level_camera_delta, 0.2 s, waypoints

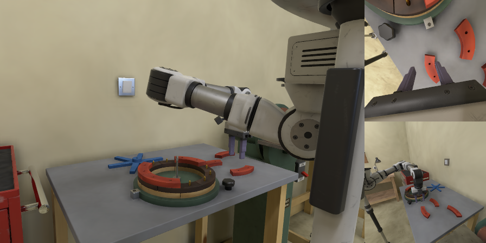R 218 260 906, 0 100 -1, -47 1 88, 50. Base. Camera 351, 0 15 99, 100 -3 0

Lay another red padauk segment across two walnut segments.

R530521524501488499500 B500500500
